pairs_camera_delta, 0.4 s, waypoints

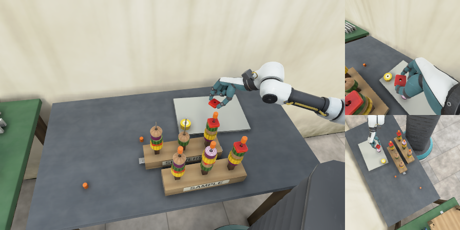R 167 -53 865, -48 75 47, -51 -67 54, 20, tips 16 22 124, 15 70 126, 7 44 67, -10 41 60, -21 40 54. Base. Camera 791, 4 -65 -76

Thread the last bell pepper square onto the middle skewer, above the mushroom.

position x=-36 y=+4 z=-59 rotation rx=+0.7 ry=-11.5 rz=-13.6 grip=-16 thumb thumb_x=+0 thumb_y=+7 thumb_z=+0 index index_x=+1 index_y=-6 index_z=-1 middle middle_x=+0 middle_y=+0 middle_z=-1 ring ring_x=+0 ring_y=-1 ring_z=+0 little little_x=+0 little_y=+0 little_z=+0 | base forward=+0 left=+0 turn_left=+0.0
